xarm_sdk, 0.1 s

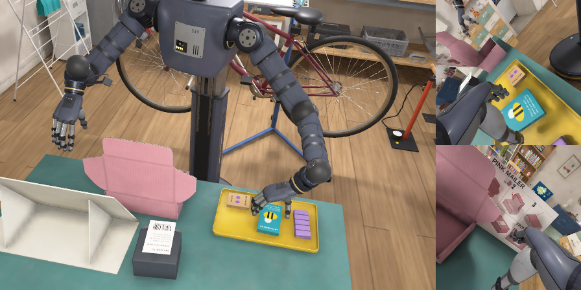R 597 -151 189, 0 0 -100, 97 24 0, 96, tips 15 -12 123, 21 106 124, 4 106 125, -13 107 122, -28 104 102. L 474 492 46, 13 2 -99, -19 98 0, 86, tips 15 3 125, 21 -97 125, 4 -97 125, -12 -97 122, -28 -98 106. Base. Camera 1345 619 969, -74 -28 -62, -41 91 7
right.set_servo_cartesian([597.0, -150.6, 188.9, 179.9, -0.2, 104.2])
right.set_gripper_position(850)
right.move_thumb(15.0, -12.1, 123.0)
right.move_index(21.1, 105.7, 124.2)
right.move_middle(4.0, 106.4, 125.3)
right.move_ring(-12.5, 106.8, 121.6)
right.move_little(-28.2, 104.4, 102.2)
left.set_servo_cartesian([474.2, 491.6, 46.2, -179.9, 7.8, -169.3])
left.set_gripper_position(758)
left.move_thumb(15.4, 3.5, 124.5)
left.move_index(21.0, -97.1, 125.4)
left.move_middle(4.1, -97.3, 125.3)
left.move_ring(-12.4, -97.4, 121.5)
left.move_little(-28.2, -98.0, 105.7)
base.move(0.0, 0.0, 0.0)

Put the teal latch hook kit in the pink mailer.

right.set_servo_cartesian([596.8, -150.7, 189.0, 179.9, -0.2, 104.2])
right.move_thumb(14.9, -12.0, 123.1)
right.move_index(21.1, 105.6, 124.3)
right.move_middle(3.9, 106.3, 125.3)
right.move_ring(-12.6, 106.7, 121.6)
right.move_little(-28.2, 104.3, 102.2)
left.set_servo_cartesian([473.8, 490.8, 31.4, -180.0, 7.9, -169.3])
left.set_gripper_position(762)
left.move_thumb(15.3, 3.7, 124.4)
left.move_index(21.0, -96.6, 125.7)
left.move_middle(4.1, -97.5, 125.2)
left.move_ring(-12.4, -97.2, 121.6)
left.move_little(-28.2, -98.3, 106.1)
base.move(0.1, 0.0, 0.0)
